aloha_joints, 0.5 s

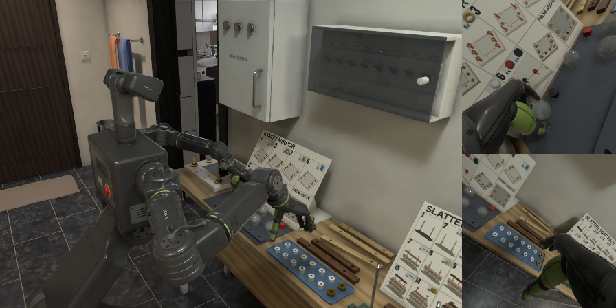R joints 92 112 -75 128 -91 68 -161, 321 -443 207, -1 0 -100, 100 -1 -1, 96, tips 15 -12 123, 21 106 124, 4 106 125, -13 107 122, -28 104 102. L joints 73 37 -86 98 54 -55 38, 533 80 34, 0 1 -100, -85 52 1, 33, tips 15 -14 124, 15 -80 126, 6 -44 74, -10 -40 66, -21 -39 60. Torso joints 355. Base. Camera -329 -1118 831, 51 77 -38, 83 -56 0
[1.276, 0.644, -1.501, 1.714, 0.946, -0.960, 0.655, 0.35, 0.015, -0.014, 0.124, 0.015, -0.080, 0.126, 0.006, -0.044, 0.074, -0.010, -0.040, 0.066, -0.021, -0.039, 0.060, 1.600, 1.949, -1.316, 2.230, -1.595, 1.193, -2.819, 1.00, 0.015, -0.012, 0.123, 0.021, 0.106, 0.124, 0.004, 0.106, 0.125, -0.013, 0.107, 0.122, -0.028, 0.104, 0.102, 0.355, 0.000, 0.000, 0.000]

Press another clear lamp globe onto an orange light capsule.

[1.276, 0.645, -1.501, 1.715, 0.946, -0.961, 0.656, 0.23, 0.015, -0.021, 0.124, 0.015, -0.069, 0.126, 0.006, -0.044, 0.074, -0.010, -0.040, 0.066, -0.021, -0.039, 0.060, 1.600, 1.949, -1.316, 2.230, -1.595, 1.193, -2.819, 1.00, 0.015, -0.012, 0.123, 0.021, 0.106, 0.124, 0.004, 0.106, 0.125, -0.013, 0.107, 0.122, -0.028, 0.104, 0.102, 0.355, 0.000, 0.000, 0.000]
